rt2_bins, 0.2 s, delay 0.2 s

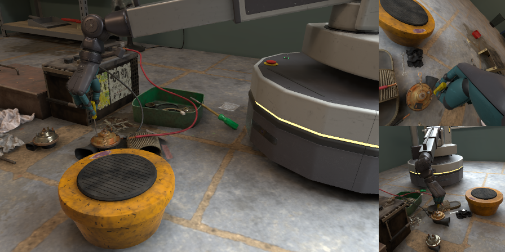R 768 -201 146, -19 -15 -97, 75 61 -24, 0, tips 13 41 120, 26 60 122, 3 46 118, -8 29 64, -17 31 57. Camera 793 685 517, -31 -84 -45, -94 34 3

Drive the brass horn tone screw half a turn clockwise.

0 128 127 132 128 128 128 255 129 127 128 128 127 127 128 128 128 128 128 128 128 128 128
